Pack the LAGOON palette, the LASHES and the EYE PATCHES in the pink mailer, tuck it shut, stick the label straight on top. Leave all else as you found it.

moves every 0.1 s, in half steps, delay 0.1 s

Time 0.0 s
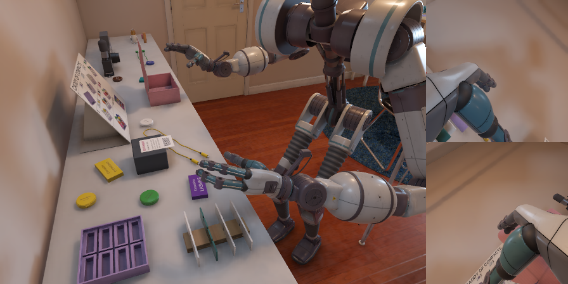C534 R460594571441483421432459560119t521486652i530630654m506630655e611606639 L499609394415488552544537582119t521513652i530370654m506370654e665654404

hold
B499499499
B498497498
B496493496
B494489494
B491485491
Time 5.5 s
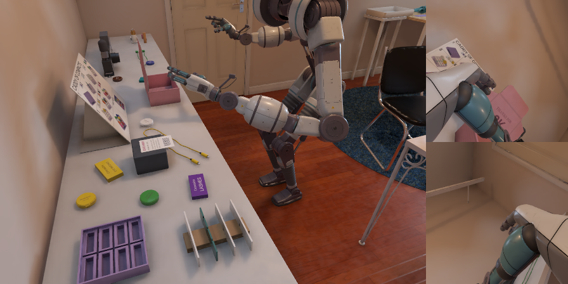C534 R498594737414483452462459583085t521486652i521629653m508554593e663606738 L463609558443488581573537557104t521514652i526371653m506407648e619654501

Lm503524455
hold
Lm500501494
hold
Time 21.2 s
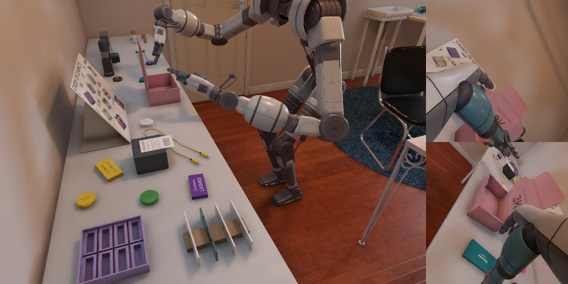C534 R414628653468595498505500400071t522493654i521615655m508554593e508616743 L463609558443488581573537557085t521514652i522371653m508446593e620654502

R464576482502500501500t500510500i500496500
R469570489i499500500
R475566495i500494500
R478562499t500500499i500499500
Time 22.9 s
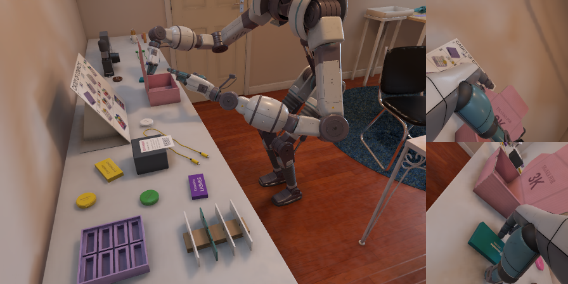C534 R405650650467594498505500400046t521513653i521603654m508554593e508623736 L463609558443488581573537557085t521514652i522371653m508446593e619654502

Rt500504500i500495500
Rt501504500i501495500
Rt501504500i501495500
Rt501504500i501495500
Rt501504500i501495500
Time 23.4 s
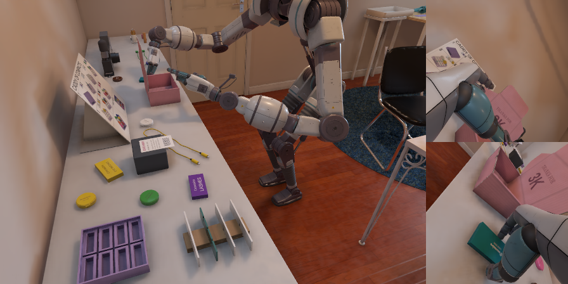C534 R405650650467594498505500400039t521518653i521600654m508554593e508623736 L463609558443488581573537557085t521514652i522371653m508446593e619654502

Rt501504500i501495500
Rt500504500
Rt500504500i500495500
hold
Rt501501500i501498500
Rt501506499i501493499m500500498
Rt502511499i502487499m500499496
Rt501513498i502486498
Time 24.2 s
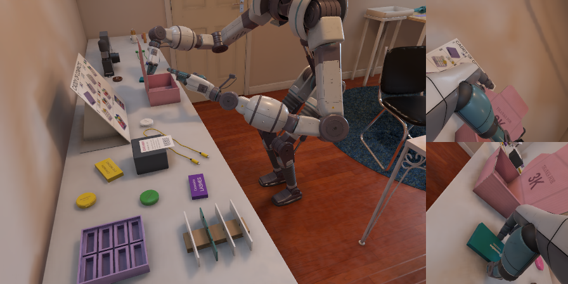C534 R405650650467594498505500400032t521522653i521597654m508554591e508623736 L463609558443488581573537557085t521514652i522371653m508446593e619654502

Rt501514498i502485498m500500496
Rm500500496
Rm500500496
Rm500500496
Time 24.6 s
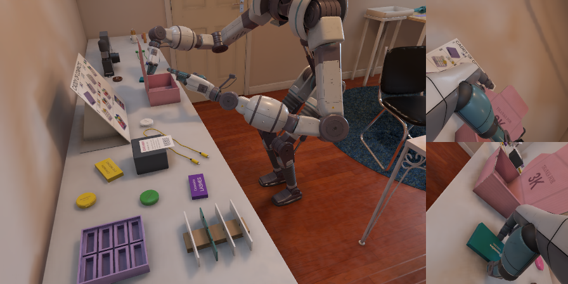C534 R405650650467594498505500400031t521523653i521596654m508554586e508623736 L463609558443488581573537557085t521514652i522371653m508446593e619654502

hold
Rm501500496
hold
Rm500501497
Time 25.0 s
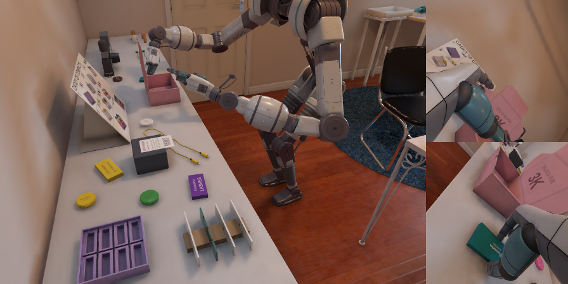C534 R405650650467594498505500400031t521523653i521596654m509554581e508623736 L463609558443488581573537557085t521514652i522371653m508446593e619654502

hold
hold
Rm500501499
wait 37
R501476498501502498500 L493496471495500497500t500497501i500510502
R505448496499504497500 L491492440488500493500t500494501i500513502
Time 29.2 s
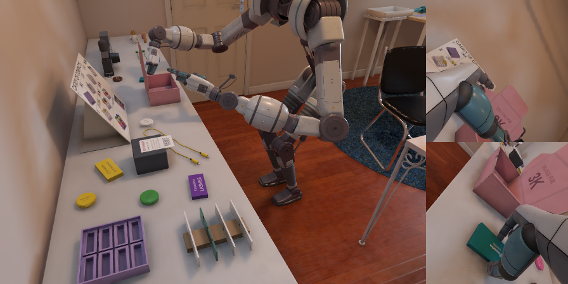C534 R405650650467594498505500400032t521523653i521596654m509556579e507623736 L463609558443488581573537557085t521514652i522371653m508446593e619652499

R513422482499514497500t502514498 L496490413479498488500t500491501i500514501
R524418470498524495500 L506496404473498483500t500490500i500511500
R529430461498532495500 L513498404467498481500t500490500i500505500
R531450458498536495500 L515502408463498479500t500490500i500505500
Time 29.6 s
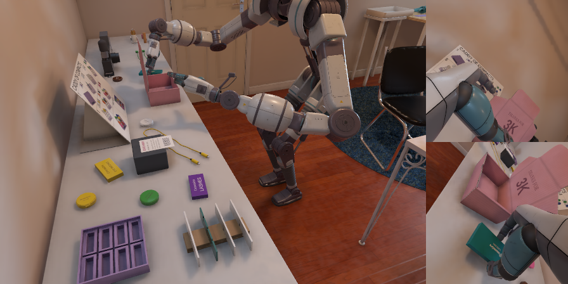C534 R409635646470595502492499400030t522524653i522594654m509556579e505620736 L463609540442507581576538552064t522502653i522389654m508446593e623629475

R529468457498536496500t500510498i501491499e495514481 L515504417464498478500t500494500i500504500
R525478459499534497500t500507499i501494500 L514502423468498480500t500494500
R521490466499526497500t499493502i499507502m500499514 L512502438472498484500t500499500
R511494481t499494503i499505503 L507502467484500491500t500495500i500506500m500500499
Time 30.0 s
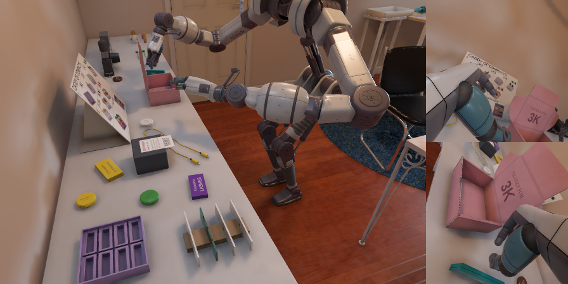C534 R415628637474596508467499405006t523540651i524578653m509555579e503622732 L466611523443534575581538544053t522493653i522393654m508446593e627599458

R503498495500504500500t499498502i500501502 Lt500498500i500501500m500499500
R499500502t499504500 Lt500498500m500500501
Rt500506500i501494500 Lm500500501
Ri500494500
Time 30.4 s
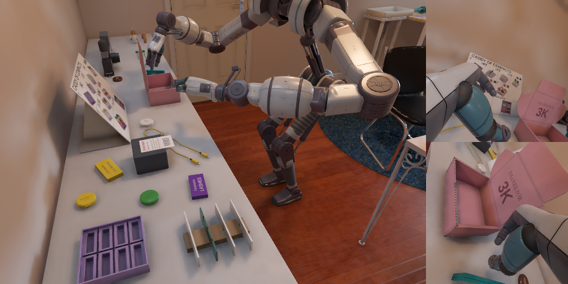C534 R415628636475596509464499407011t521537653i523582655m509554593e503622732 L467611521445538574582538542050t522491653i522395654m508445593e627596457

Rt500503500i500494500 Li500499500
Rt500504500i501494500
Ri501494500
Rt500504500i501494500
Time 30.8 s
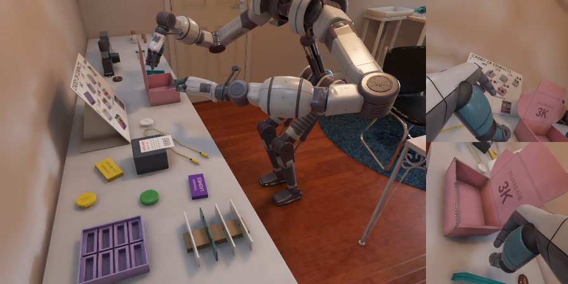C534 R416628636474596509464499407002t522541653i524574655m509554593e503622732 L467611521445538574582538542051t522491653i522394654m508446593e627595457

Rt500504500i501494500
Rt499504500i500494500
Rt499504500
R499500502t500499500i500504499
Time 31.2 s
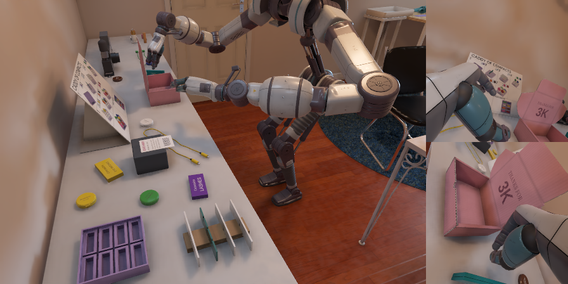C534 R416628636474596509464499407000t521546653i525567656m509554593e503622732 L467611521445538574582538542051t522491653i522394654m508446593e627596457

R495502513501494503500t500495500i499509499
R491504525501488503500t500491500i498513500
R489504531502486504500t500489500i498512500
R489504531502486504500t500491500i499509500
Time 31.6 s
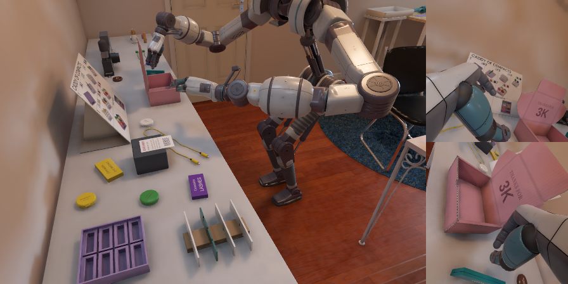C534 R414628639473596508469499405005t521540653i523577655m509555593e505621735 L467611521445538574582538542051t522491653i522394654m508446593e627596457

R490506529501486503500
R490506529501486503500
R490506529501486503500
R491506527501490503500
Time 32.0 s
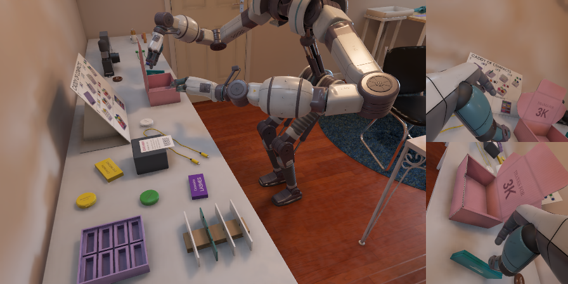C534 R412629645469595506479500402015t521533653i523583655m509555593e506619739 L467611521445538574582538542051t522491653i522394654m508446593e627596457

R496508523501494503500
R500512521502496501500
R502514517
R501516514
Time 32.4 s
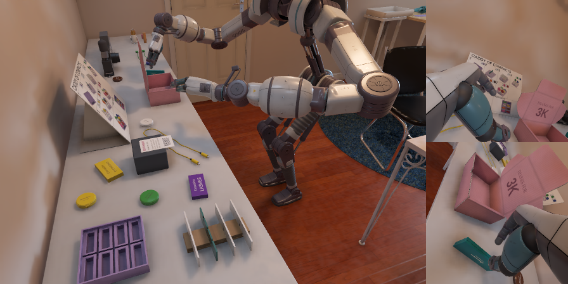C534 R411631650468595505484500401015t521533653i523583655m509555593e509618742 L467611521445538574582538542051t522491653i522394654m508446593e627596457

R501528510
R500536504
R500538500
R499534497t500502500i500498500
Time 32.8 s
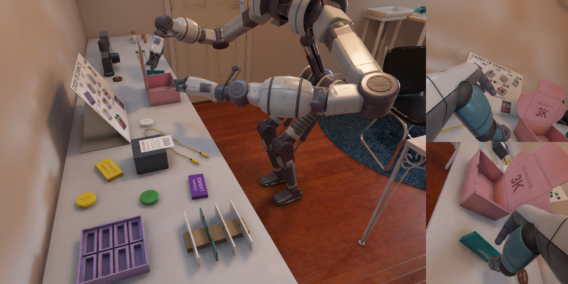C534 R411637652468595505484500401015t521533653i523583655m509555593e511620743 L467611521445538574582538542051t522491653i522394654m508446593e627596457

R499522490t500503500
R499512486t501507499i501495499m500500498
R498506483t500503500i500498500m499500500
R497506485t500501500m500500501
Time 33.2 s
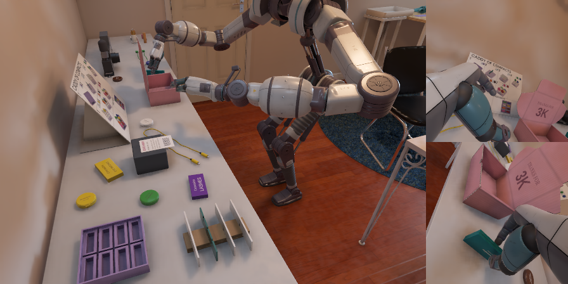C534 R411642650468595505484500401009t522538653i523580654m509555592e511622741 L467611521445538574582538542051t522491653i522394654m508446593e627596457

R496506486t500504499i500496499m500500499
R498506487t500506498i501493498m500500497
R498506492t500503499i500496499m500500498
R500506496t500495501i500503501m500500501
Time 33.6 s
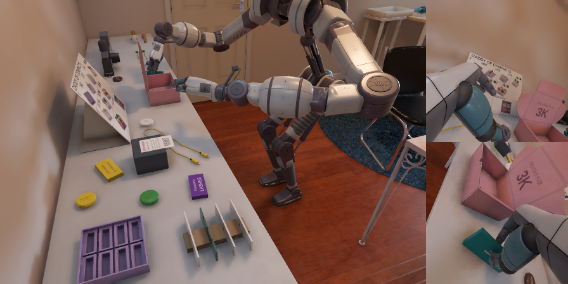C534 R411643647468595505484500401002t522542652i524575653m508555590e510623739 L467611521445538574582538542051t522491653i522394654m508446593e627596457

R499508497t500490502i499508502m500500502
R499510497t500493501i499506501m500500502
R498510499t500493500i499506500
R501510498t500499500i500501500m500500501
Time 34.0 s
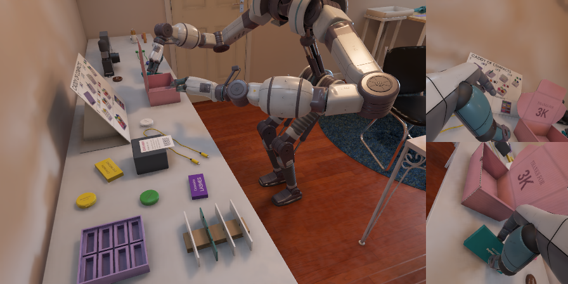C534 R410644646468595505484500401014t522534653i523582655m509554592e510624739 L467611521445538574582538542051t522491653i522394654m508446593e627596457

R501508498t500497500i500503500
R499508497
R498508499t500495500i499505500
R498510499t500498500i499501500
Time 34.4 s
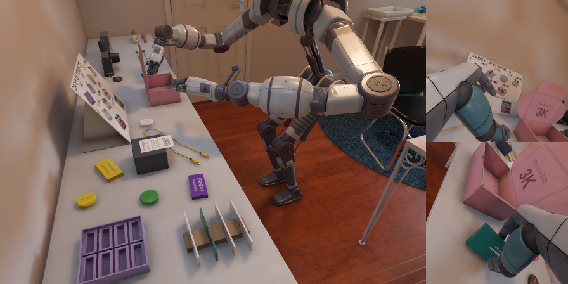C534 R410646646468595505484500401019t521531653i523586655m509554593e511624738 L467611521445538574582538542051t522491653i522394654m508446593e627596457

R500510500t500496500i499503500
R501510498t500498500i500501500
R499508497t500495500i499505500
R498506495t500499500i500501500
